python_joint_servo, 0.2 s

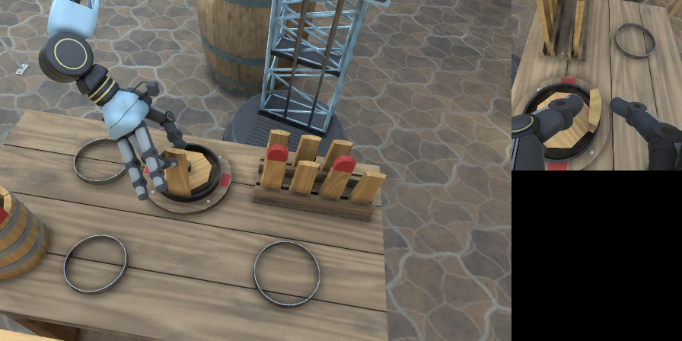R joints 51 74 53 81 -13 62 -26, 764 -90 948, -9 69 -72, 97 23 11, 33, tips 0 -29 176, 30 124 158, 0 27 178, -30 122 160. Torso joints 621. Base. Camera 1201 246 1630, -56 -18 -81, -39 92 7
arm.servo_j([0.898, 1.296, 0.930, 1.406, -0.234, 1.079, -0.462])
arm.gripper.move(0.033)
arm.move_thumb(0.000, -0.029, 0.176)
arm.move_index(0.030, 0.124, 0.158)
arm.move_middle(0.000, 0.027, 0.178)
arm.move_ring(-0.030, 0.122, 0.160)
torso.move(0.621)
base.move(0.000, 0.000, 0.000)

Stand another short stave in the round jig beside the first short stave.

arm.servo_j([0.895, 1.258, 0.948, 1.437, -0.220, 1.072, -0.433])
arm.gripper.move(0.034)
arm.move_thumb(0.000, -0.030, 0.175)
arm.move_middle(0.000, 0.028, 0.178)
arm.move_ring(-0.030, 0.126, 0.156)
